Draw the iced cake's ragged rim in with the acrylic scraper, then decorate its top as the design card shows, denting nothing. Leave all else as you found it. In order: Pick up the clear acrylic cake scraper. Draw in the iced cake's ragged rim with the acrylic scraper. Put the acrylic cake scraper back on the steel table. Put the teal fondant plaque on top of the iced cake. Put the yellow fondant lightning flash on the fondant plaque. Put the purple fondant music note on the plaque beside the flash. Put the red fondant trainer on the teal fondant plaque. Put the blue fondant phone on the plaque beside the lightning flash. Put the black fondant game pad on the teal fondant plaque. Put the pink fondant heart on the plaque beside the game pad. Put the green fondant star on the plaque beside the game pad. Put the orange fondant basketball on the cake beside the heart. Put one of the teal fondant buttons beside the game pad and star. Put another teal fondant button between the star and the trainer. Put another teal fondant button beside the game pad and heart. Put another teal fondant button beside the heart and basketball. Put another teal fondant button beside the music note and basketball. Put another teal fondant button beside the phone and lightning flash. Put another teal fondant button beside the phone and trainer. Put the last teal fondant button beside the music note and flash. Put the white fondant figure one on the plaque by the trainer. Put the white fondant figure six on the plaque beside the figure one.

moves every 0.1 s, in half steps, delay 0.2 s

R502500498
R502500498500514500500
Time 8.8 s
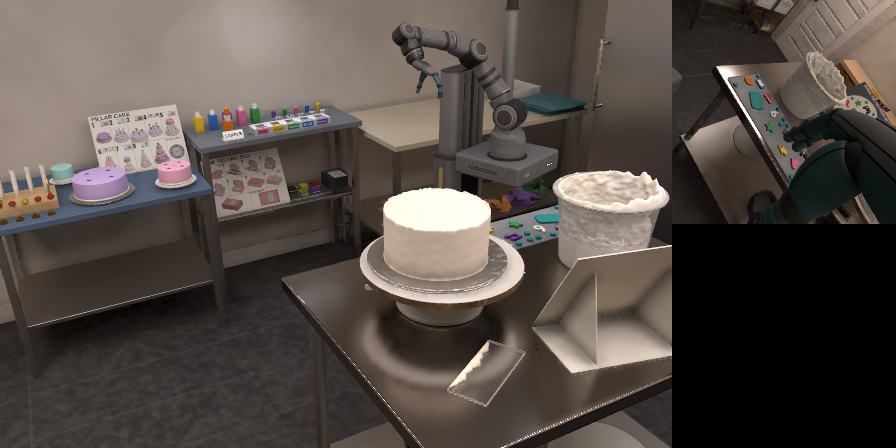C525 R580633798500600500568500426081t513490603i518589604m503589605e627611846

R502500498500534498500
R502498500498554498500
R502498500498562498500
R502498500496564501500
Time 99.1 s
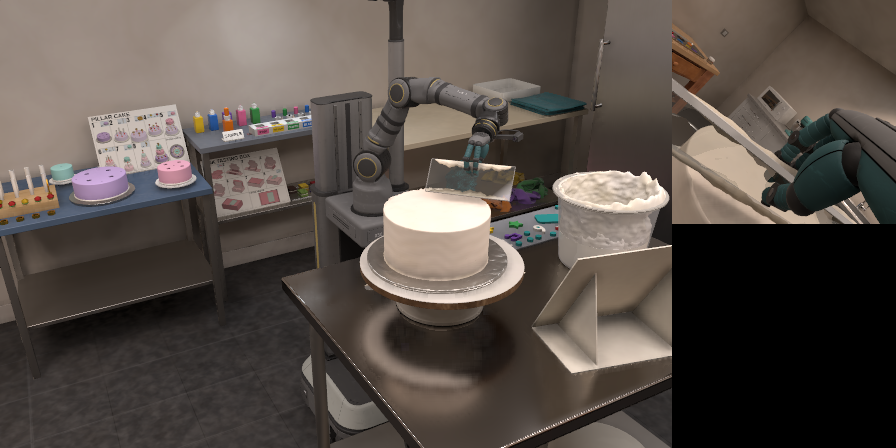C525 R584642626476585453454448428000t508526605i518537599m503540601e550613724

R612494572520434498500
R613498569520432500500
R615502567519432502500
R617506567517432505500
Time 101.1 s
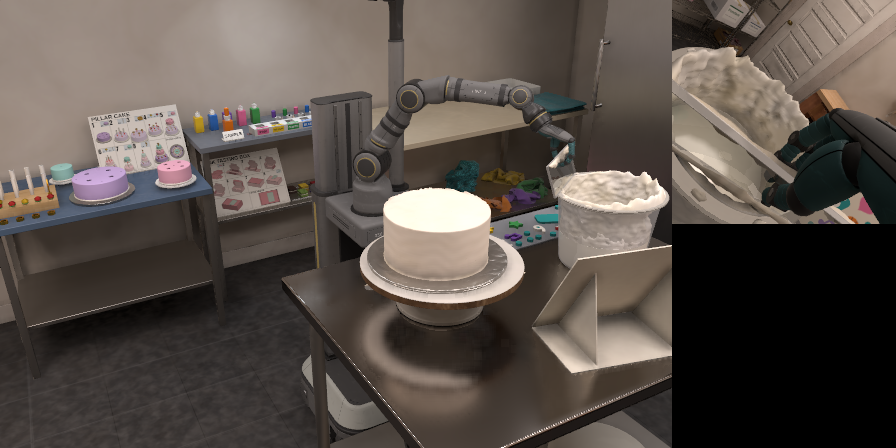C525 R655655668512598487572482433000t508526605i518536599m503540601e557617723

R523502536
R516496528
R507492523
R496492521
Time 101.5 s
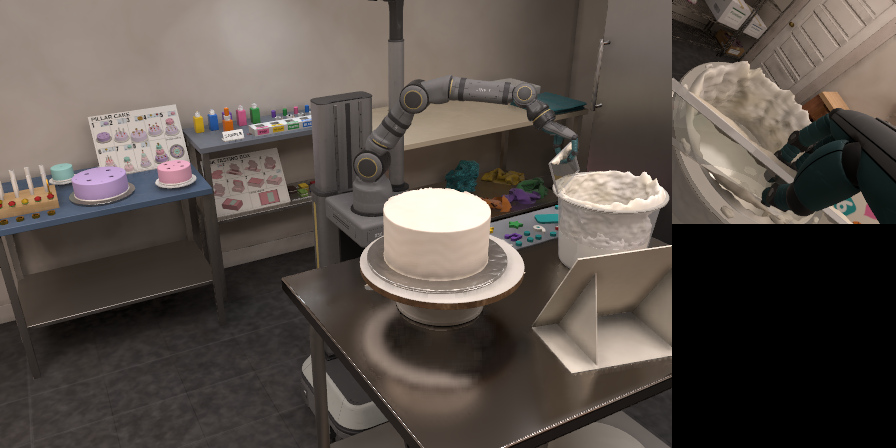C525 R659655675511598486572482433000t508526605i518536599m503540601e560618725

R488496521
R487502515
R490506502
R487504484
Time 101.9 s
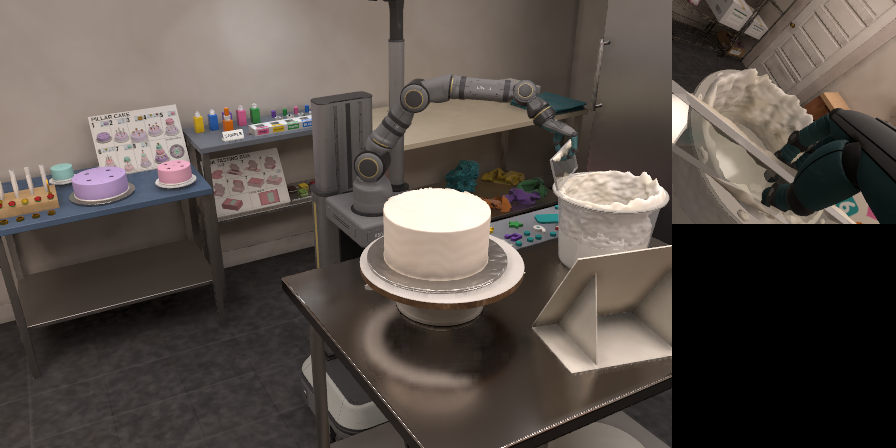C525 R660655679511598487572483433000t508526605i518536599m503540601e559617727

R480504469
R468502453
R463502444
R459502437
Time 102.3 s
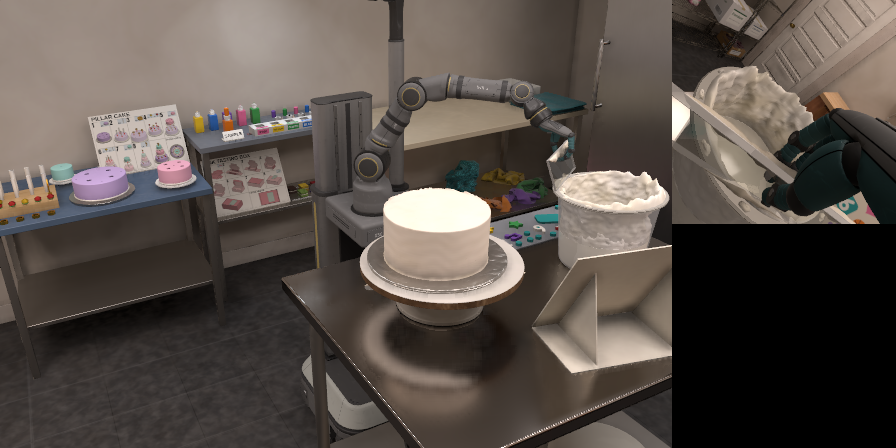C525 R658655678512598486572482433000t508525605i518536599m503541601e557616727

R460500441i498492495m502505504
R468492453i498490493m502508506
R480480469i498488492m502509506
R491462487i498488491m502505503
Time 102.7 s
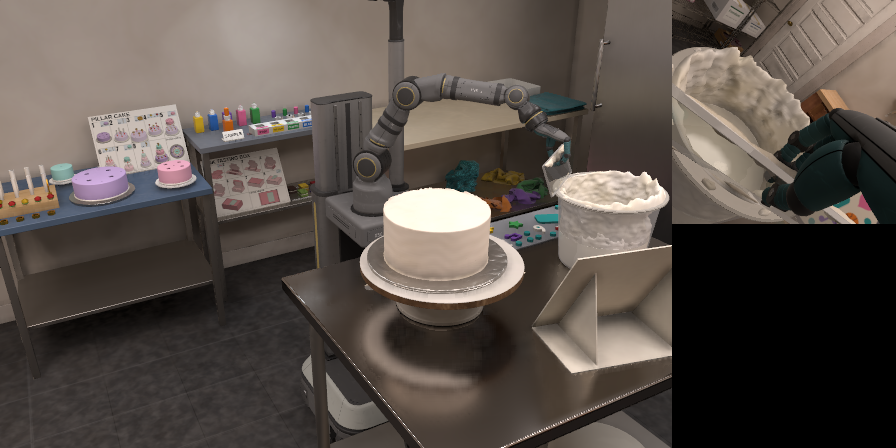C525 R651655669512598487572482433000t508526605i518536599m503541602e554615724

R497452496t504514496m500498499
R500462502i499490492m499495497
hold
Ri499490492
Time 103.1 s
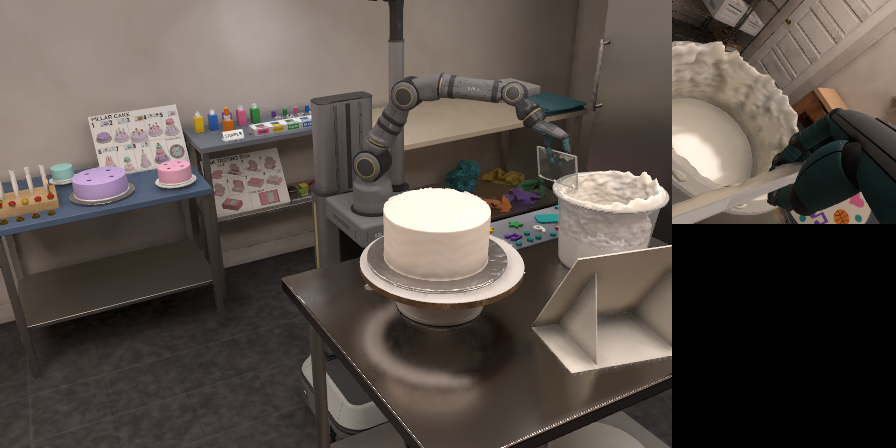C525 R649650665511598487572483433001t504529604i517534598m505550608e553615723

Rm500497498
hold
R495496497
R479488488
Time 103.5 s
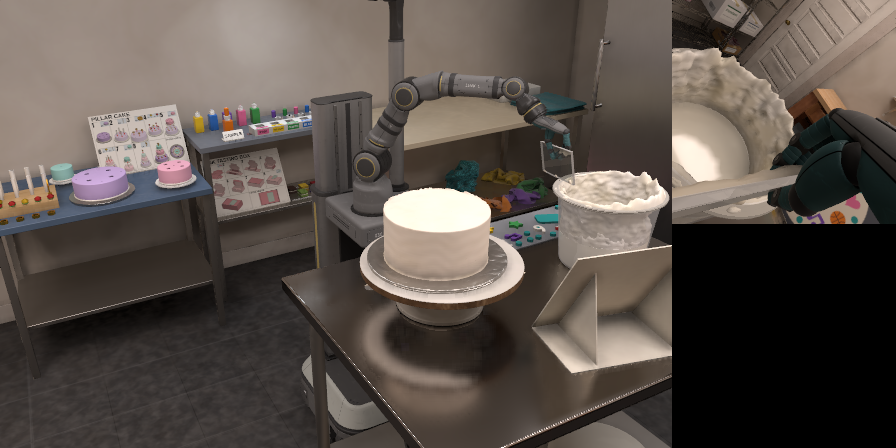C525 R649648666511598487572483433000t504528604i517534598m504548606e554615723

R459478476500502500500
R431464459502502502500
R413456450503504504500
R397452443505504503500
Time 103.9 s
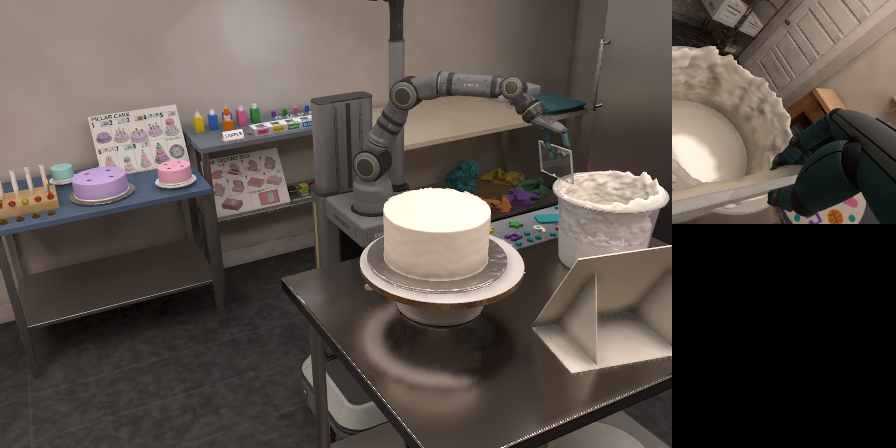C525 R647647664511598487572483433000t504528604i517534598m504549606e552614723

R389454442505506503500
R381458446505504503500
R378462451505504505500
R375470457505504505500
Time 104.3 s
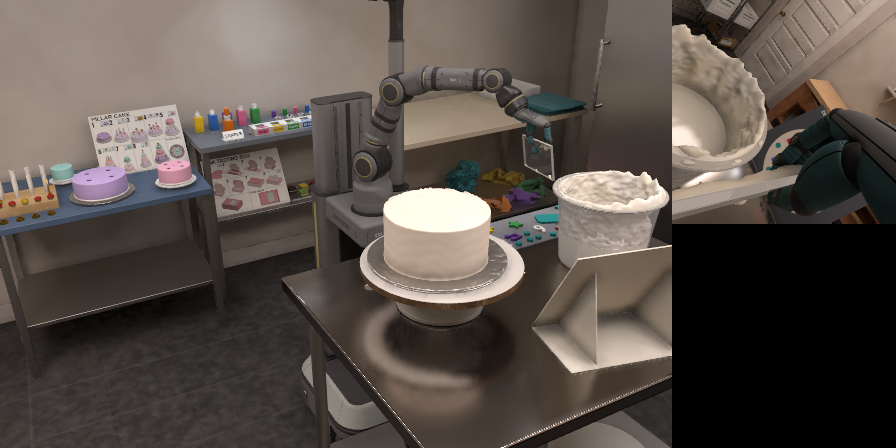C525 R630639655510599489570485431000t504528604i517534598m504548606e544611724

R372476462505506505500
R369484467505506503500
R368490473505506503500
R368496479505504503500
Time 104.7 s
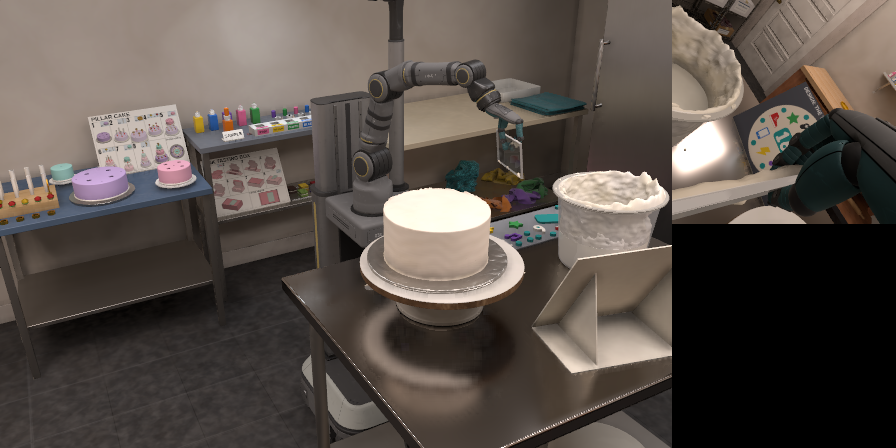C525 R608634647507599491569489428000t504528604i517534597m504548606e536609726

R368500483505504505500
R367502485505504505500
R367504485505506505500
R365504486505506503500
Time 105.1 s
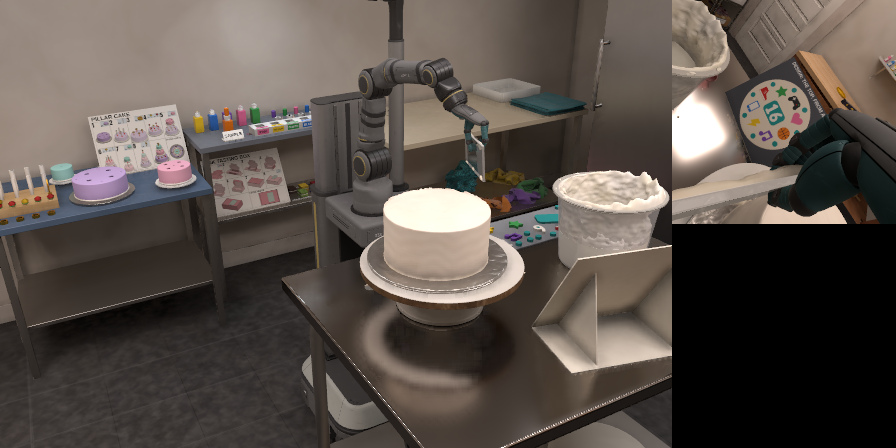C525 R585633644505600493567491426000t504528604i517534597m504548606e529607732

R367504485505506503500
R367502485505504503500
R367504485505504505500
R366504483505504505500
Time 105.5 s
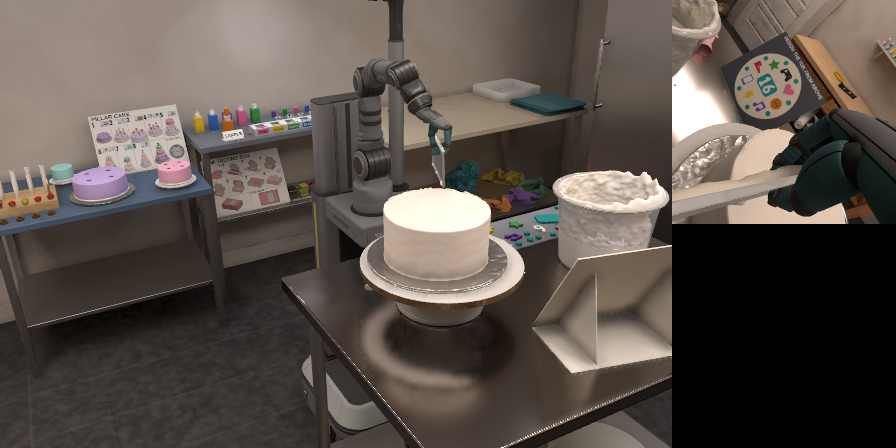C525 R561633642503600496565495424000t504528604i517534597m504548606e525607736

R367504485505506505500
R367504485505506503500
R367504485505506503500
R369510485505504503500
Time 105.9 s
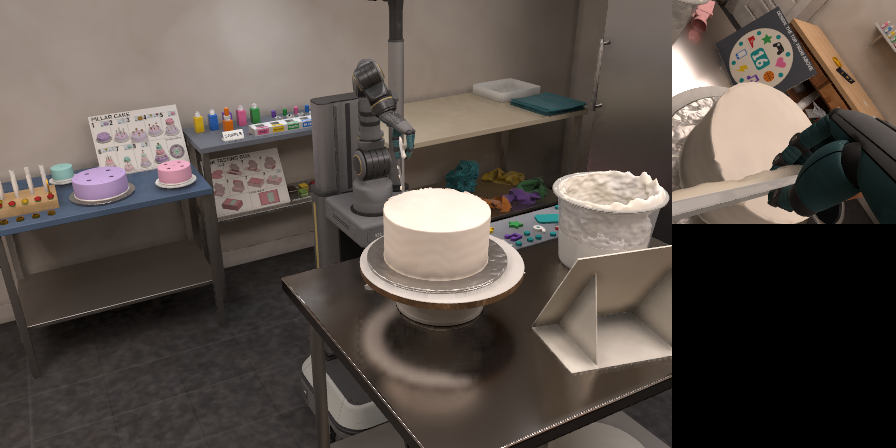C525 R537634639501600498563498422000t504528604i517534597m504548606e524607734

R371520485505504505500
R377542487505504503500
R388562489505504503500
R411588495
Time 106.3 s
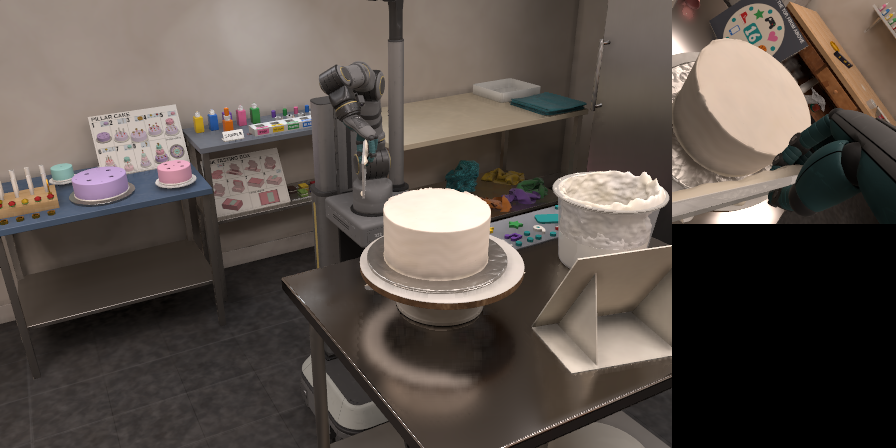C525 R514636637499600501560501420000t504528604i517533597m504548606e524608726

R434606497
R462622501
R482628502
R497632505
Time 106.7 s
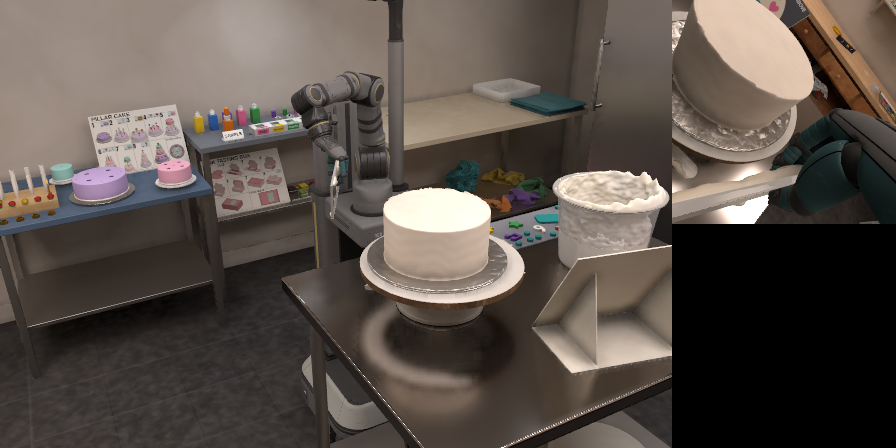C525 R497650636499600503559504419000t504528604i517533597m504548606e522610719

R503632506
R505630505
R505626505
R505616505
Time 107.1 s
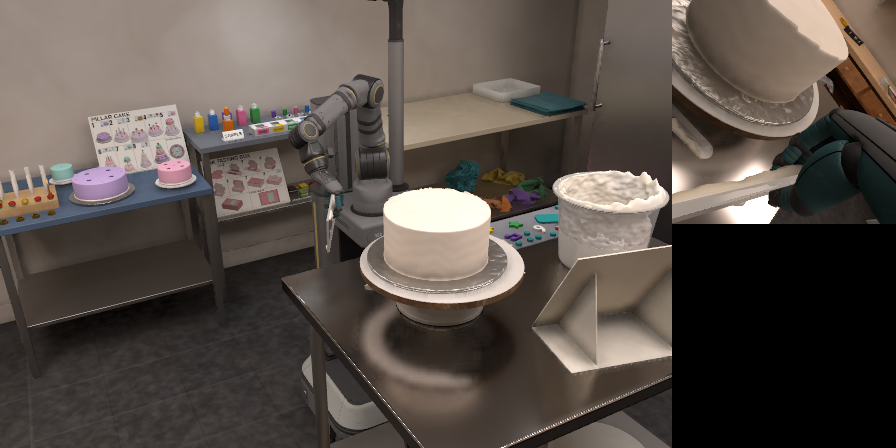C525 R494673637499600503559504419000t503528604i517533597m504548606e522611717

R505602503e502516461
R503580504
R502564502
R502550502
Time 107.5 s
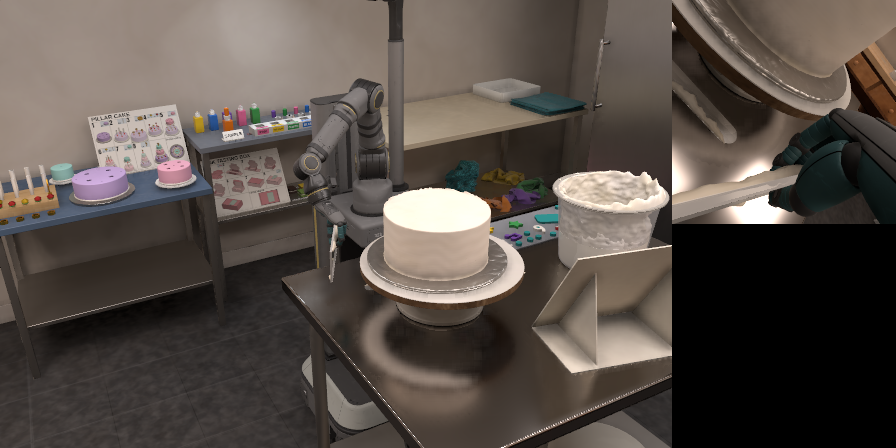C525 R495695638498600503559504419000t503528604i517533597m504548606e521613711

R502542500
R500532500
R500524500
R500516500
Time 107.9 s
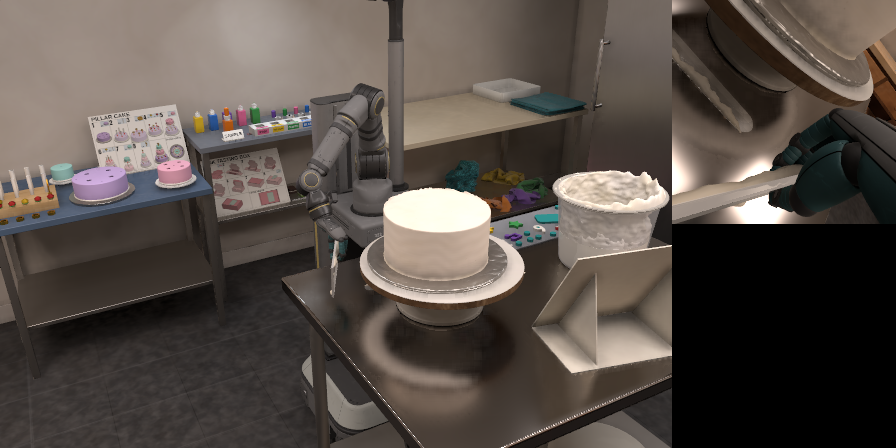C525 R495705638498600503559504419000t503528604i517533597m504548606e521615706

R500510500
R500506500
hold
hold
